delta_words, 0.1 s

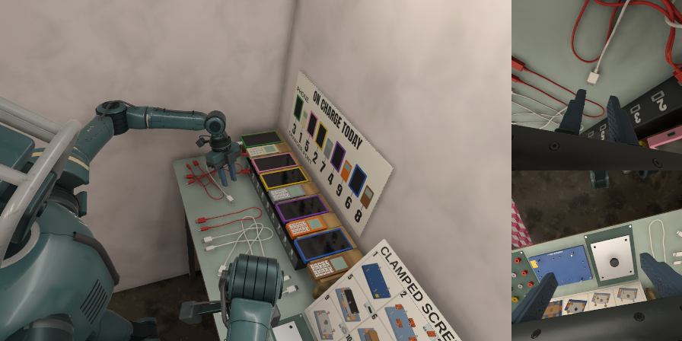R 33 598 222, 0 100 0, -33 0 94, 110. L -22 787 814, 24 95 -22, 69 -1 72, 29. Base. Camera 866, 6 67 74, 100 -9 0

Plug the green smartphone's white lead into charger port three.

R right 0 L down 21 near 9 cw 7 tipright 1 B500500500
